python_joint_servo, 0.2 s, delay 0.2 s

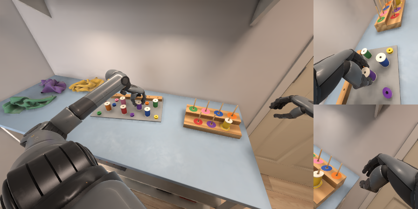R joints 52 35 -28 78 74 -47 -8, 758 -81 179, 23 44 -87, 71 53 46, 23, tips 17 27 123, 25 66 125, 6 66 125, -14 67 121. L joints -11 63 21 104 77 -69 -17, 486 523 69, -1 0 -100, -96 29 1, 28, tips 17 -23 123, 25 -68 125, 6 -68 125, -13 -40 63. Torso joints 583. Base. Head 41 40. Camera 115 56 548, 58 50 -64, 66 -75 0
right.servo_j([0.912, 0.617, -0.482, 1.362, 1.289, -0.828, -0.138])
right.gripper.move(0.023)
right.move_thumb(0.017, 0.027, 0.123)
right.move_index(0.025, 0.066, 0.125)
right.move_middle(0.006, 0.066, 0.125)
right.move_ring(-0.014, 0.067, 0.121)
left.servo_j([-0.201, 1.104, 0.365, 1.823, 1.341, -1.202, -0.289])
left.gripper.move(0.028)
left.move_thumb(0.017, -0.023, 0.123)
left.move_index(0.025, -0.068, 0.125)
left.move_middle(0.006, -0.068, 0.125)
left.move_ring(-0.013, -0.040, 0.063)
torso.move(0.583)
base.move(0.000, 0.000, 0.000)
head.move(0.715, 0.697)

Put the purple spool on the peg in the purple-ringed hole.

right.move_ring(-0.015, 0.067, 0.121)
left.servo_j([-0.181, 1.154, 0.434, 1.842, 1.390, -1.281, -0.253])
left.gripper.move(0.014)
left.move_thumb(0.018, -0.030, 0.122)
left.move_index(0.025, -0.065, 0.124)
left.move_middle(0.006, -0.065, 0.123)
left.move_ring(-0.013, -0.041, 0.060)
head.move(0.714, 0.697)
